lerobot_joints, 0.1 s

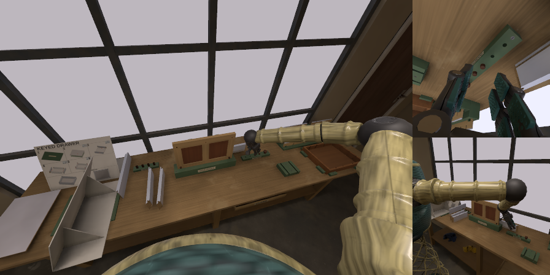R joints 98 50 53 100 56 68 -56, 805 -414 945, 33 -40 -86, 85 52 9, 39. Torso joints 818. Base. Head -5 41. Camera 134 -8 1674, 75 -6 -66, -8 -100 0
{"j1.pos": 98.0, "j2.pos": 50.0, "j3.pos": 52.9, "j4.pos": 99.6, "j5.pos": 56.4, "j6.pos": 67.5, "j7.pos": -56.3, "grip.pos": 35, "t1.pos": 817.5, "forward.pos": 0.0, "left.pos": 0.0, "turn_left.pos": 0.0, "pan.pos": -4.5, "tilt.pos": 40.9}

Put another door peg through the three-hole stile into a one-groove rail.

{"j1.pos": 96.2, "j2.pos": 48.2, "j3.pos": 50.8, "j4.pos": 95.0, "j5.pos": 53.4, "j6.pos": 64.5, "j7.pos": -63.5, "grip.pos": 35, "t1.pos": 819.1, "forward.pos": 0.0, "left.pos": 0.0, "turn_left.pos": 0.0, "pan.pos": -4.7, "tilt.pos": 41.0}
